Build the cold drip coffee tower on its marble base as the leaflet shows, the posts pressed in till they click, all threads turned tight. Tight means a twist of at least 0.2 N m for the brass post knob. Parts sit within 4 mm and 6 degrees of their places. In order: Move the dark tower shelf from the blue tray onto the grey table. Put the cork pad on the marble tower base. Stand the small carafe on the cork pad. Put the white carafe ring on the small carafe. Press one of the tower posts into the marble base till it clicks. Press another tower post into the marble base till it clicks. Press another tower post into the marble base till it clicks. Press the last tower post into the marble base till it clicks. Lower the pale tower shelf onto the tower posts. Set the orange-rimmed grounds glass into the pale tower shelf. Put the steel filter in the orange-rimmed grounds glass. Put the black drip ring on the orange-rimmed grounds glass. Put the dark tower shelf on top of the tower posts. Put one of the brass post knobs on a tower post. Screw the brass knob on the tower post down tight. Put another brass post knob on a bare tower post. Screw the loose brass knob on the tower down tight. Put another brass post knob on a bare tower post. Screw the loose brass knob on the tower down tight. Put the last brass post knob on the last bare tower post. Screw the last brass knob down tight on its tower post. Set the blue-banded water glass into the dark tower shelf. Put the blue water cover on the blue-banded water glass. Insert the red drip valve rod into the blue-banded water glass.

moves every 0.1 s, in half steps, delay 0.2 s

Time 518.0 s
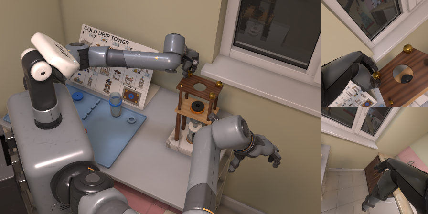C547 R566748428500600500591500541096t517487622i529606623m506607625r482607621e510706332 L532793571500600500464500407026t516475624i525431625m506431625r487460565e433759546

L501500498502422501500
L501500498501458503500
L500498500501488503500
hold
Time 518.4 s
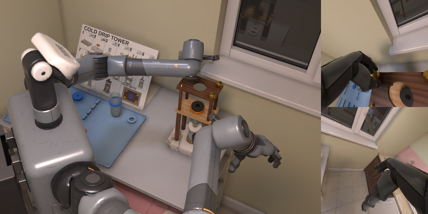C547 R566748428500600500591500541096t517487622i529606623m506607625r482607621e510706331 L533792571500600501517501401026t516475624i525432625m506431625r487460566e447762539

hold
hold
Lt501497500i500503500m500502500
L501502498500502500500t501494500i499506500m500505500
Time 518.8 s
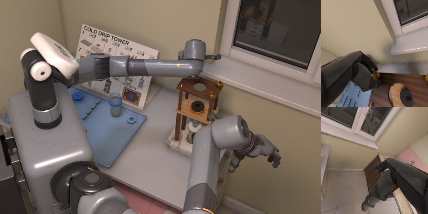C547 R566748428500600500591500541096t517487622i529606623m506607625r482607621e510706331 L532792571499600501517501401026t516475624i525432625m506431625r487460566e448761539

L501502498498504499500i499506500m500505500
L500502500498506499500t500498500i499507500m500505500
L499502502500510500500t500501500i500501499m500505500
L500502500500520500500m500505500
